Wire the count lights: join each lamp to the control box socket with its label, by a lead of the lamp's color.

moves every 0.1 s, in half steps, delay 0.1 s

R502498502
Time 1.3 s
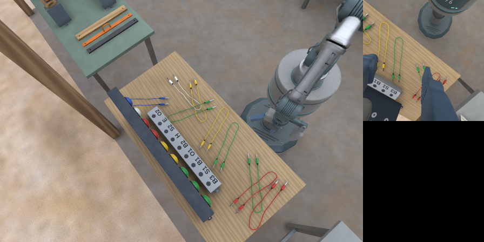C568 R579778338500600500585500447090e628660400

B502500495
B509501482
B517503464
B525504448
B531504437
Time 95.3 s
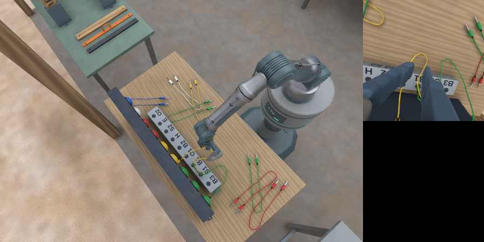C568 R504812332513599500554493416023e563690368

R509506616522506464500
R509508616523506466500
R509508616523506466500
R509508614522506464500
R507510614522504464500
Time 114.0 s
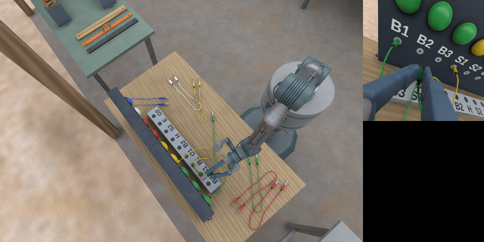C568 R500810288420543457445479581011e576696342

R478502479
R491496495
hold
hold
R500496502
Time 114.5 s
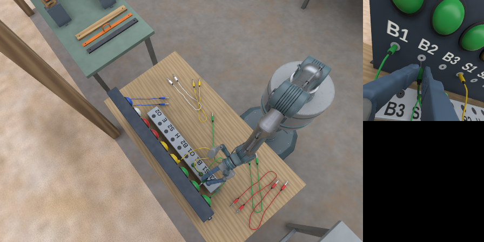C568 R495811283420541457446479581011e575699341

hold
R500496502
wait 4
R499496504
hold
hold
hold
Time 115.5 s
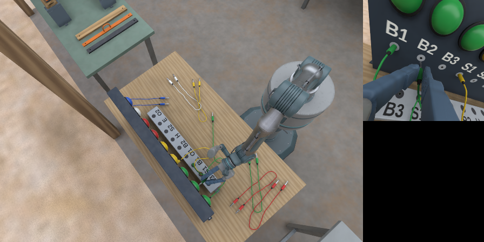C568 R495811283420541457446479581011e575699342

R493498497502504500500
R487498492502508498500
R486498488
R490498491
R491498493
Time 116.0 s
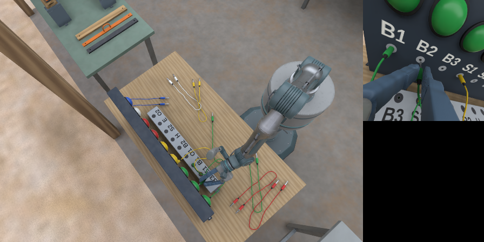C568 R492811281418542460448479583011e575700340

R491498495
R491498495
R491496495
hold
hold
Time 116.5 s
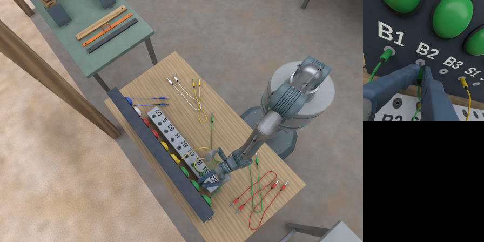C568 R490811279419542460448479583011e574701340

hold
R500496502
hold
R498496500
R491498495
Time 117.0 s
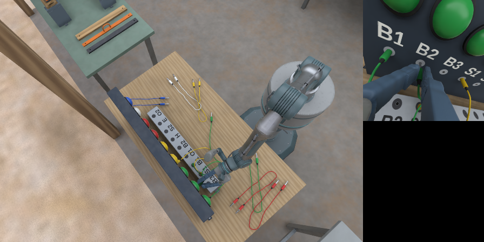C568 R490811279419542460448479583011e574701340

R487498492
R484498490
R484498490
R482498489498502502500
R482496487
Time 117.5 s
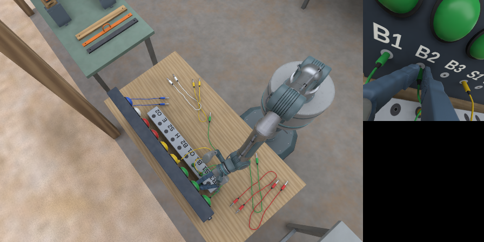C568 R487811277419542460449479583011e573703339

R482496489
R487496492
R487496494
R487496492
R484496490
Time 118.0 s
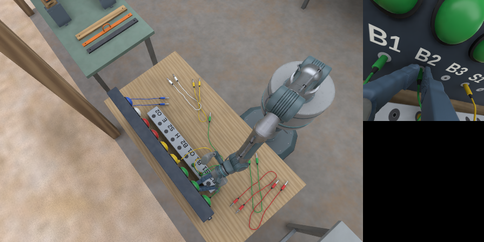C568 R486811275418542460449479583011e573704339

R482494489
hold
R482494491497500505500
hold
hold
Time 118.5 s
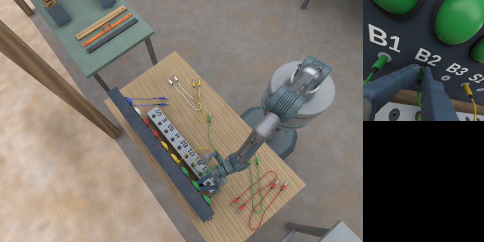C568 R486811275419542460449479583011e572704339

R489496496498500502500
R494496499500500500500
R498496502
R501496506
hold
hold
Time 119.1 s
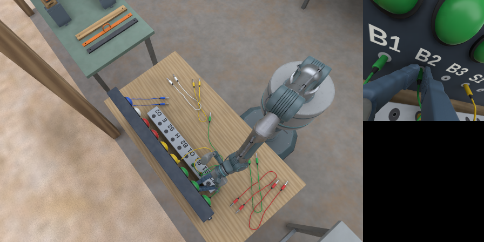C568 R486811275419543460448479583011e573703339

hold
R501496506500500500512
hold
hold
hold
hold
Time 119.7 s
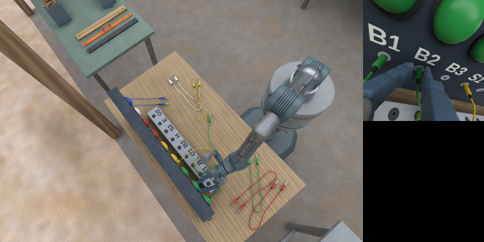C568 R486811276419543460448479583023e573703340

hold
R507494503
R514488512
R528478520498502500500
R545466527498504500500
R558454535498512502500
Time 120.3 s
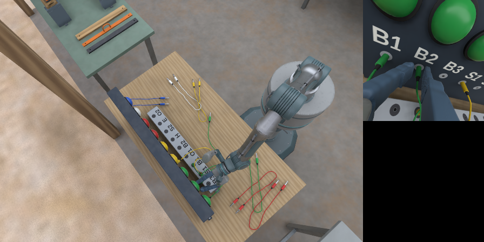C568 R490808278419542460449480583023e576698341

R562450546498524502500
R555458554499534504500
R542472560499540504500
R529486564499542504500
R521494567497542505500
